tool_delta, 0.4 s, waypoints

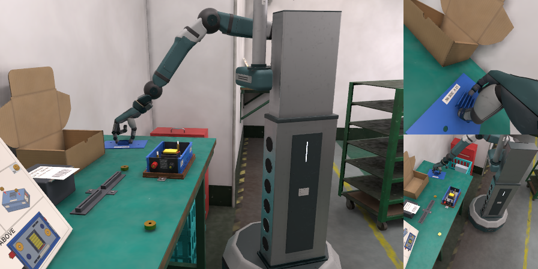R -322 357 1268, -5 99 -12, -100 -6 -7, 24, tips 17 21 124, 15 75 126, 6 45 63. Base. Camera 376, 0 26 97, 100 1 0

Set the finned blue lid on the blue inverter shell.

R518435500499470452485t498513498i501484497m500500500 B500500500
